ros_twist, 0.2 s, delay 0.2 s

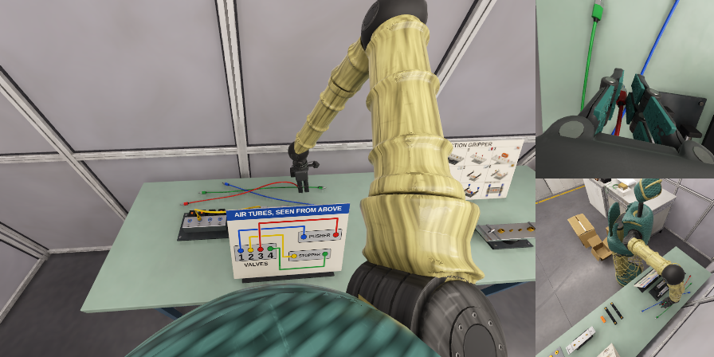R 602 -524 89, -11 -18 -98, -83 56 0, 16. Base. Head -30 46. Camera 120 -41 835, 60 -35 -72, -50 -87 0

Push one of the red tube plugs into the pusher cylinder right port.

twist: {linear: {x: -0.057, y: 0.169, z: 0.052}, angular: {x: 0.55, y: -0.32, z: 0.31}}
gripper: {position: 0.000}
cmd_vel: {linear: {x: 0.000, y: 0.000}, angular: {z: 0.00}}
head: {pan: 0.00, tilt: 0.00}
